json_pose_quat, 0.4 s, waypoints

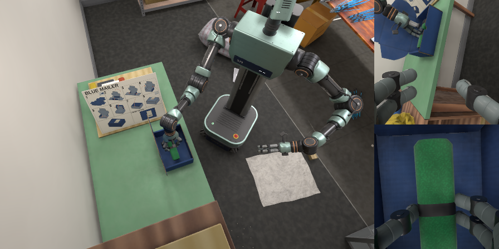R 686 -178 819, 16 15 -98, 78 -62 3, 38, tips 0 -27 145, 12 27 147, -12 27 147. L 471 261 931, 43 -81 -41, -48 18 -86, 46, tips 0 32 145, 12 -31 146, -12 -31 147. Base. Camera 1015 104 2038, -37 -21 -90, -53 85 2
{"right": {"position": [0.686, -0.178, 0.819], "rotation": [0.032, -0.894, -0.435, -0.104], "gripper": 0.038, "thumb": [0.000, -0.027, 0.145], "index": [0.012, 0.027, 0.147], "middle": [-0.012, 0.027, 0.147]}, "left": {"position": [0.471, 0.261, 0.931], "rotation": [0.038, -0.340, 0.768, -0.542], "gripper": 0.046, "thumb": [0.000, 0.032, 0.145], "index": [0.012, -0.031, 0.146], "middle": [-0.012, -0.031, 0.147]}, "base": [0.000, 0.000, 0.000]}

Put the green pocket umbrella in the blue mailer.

{"right": {"position": [0.687, -0.178, 0.782], "rotation": [0.024, -0.893, -0.435, -0.109], "gripper": 0.023, "thumb": [0.000, -0.001, 0.134], "index": [0.012, 0.005, 0.140], "middle": [-0.012, 0.006, 0.140]}, "left": {"rotation": [0.038, -0.339, 0.768, -0.541], "thumb": [0.000, 0.031, 0.145], "middle": [-0.012, -0.032, 0.146]}}
